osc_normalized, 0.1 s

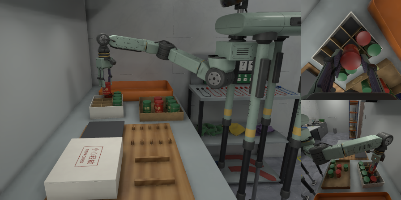R 829 -169 163, 0 0 -100, -64 -77 0, 47. Base. Camera 619 1064 440, -4 -95 -30, -100 4 -1

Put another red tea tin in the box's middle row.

[0.001, 0.000, -0.006, 0.000, 0.000, 0.000, 0.30, 0.000, 0.000, 0.000]
